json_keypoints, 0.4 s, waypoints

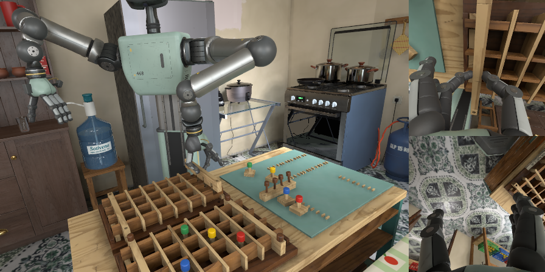R 484 -269 350, 0 0 -100, 0 100 0, 126, tips 0 -75 145, 23 74 147, 0 74 147, -23 74 147. L 366 268 116, -7 8 -99, 69 -72 -10, 12, tips 0 17 144, 23 -81 144, 0 -13 146, -23 -84 143. Base. Camera 1210 511 542, -92 -24 -32, -23 97 -6
{"right": {"points": [484.0, -268.4, 469.6, 483.8, -341.6, 349.7, 483.9, -195.5, 349.5], "thumb": [0.0, -75.3, 145.1], "index": [23.0, 73.7, 146.7], "middle": [0.0, 73.7, 146.7], "ring": [-23.0, 73.7, 146.7]}, "left": {"points": [374.6, 259.4, 235.2, 377.1, 257.0, 114.2, 354.9, 280.0, 117.5], "thumb": [0.0, 16.9, 144.2], "index": [23.0, -80.6, 144.3], "middle": [0.0, -12.9, 145.9], "ring": [-23.0, -83.6, 143.3]}, "base": [0.0, 0.0, 0.000]}

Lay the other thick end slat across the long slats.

{"right": {"points": [484.8, -269.7, 468.7, 484.7, -342.8, 348.8, 484.8, -196.7, 348.7], "index": [23.0, 73.6, 146.8], "middle": [0.0, 73.6, 146.8], "ring": [-23.0, 73.6, 146.8]}, "left": {"points": [373.4, 260.1, 231.7, 372.3, 261.3, 111.3, 358.4, 275.7, 113.2], "thumb": [0.0, 1.6, 137.5], "index": [23.0, -80.7, 144.3], "middle": [0.0, 9.2, 135.7], "ring": [-23.0, -88.2, 139.2]}, "base": [-0.1, 0.1, 0.000]}
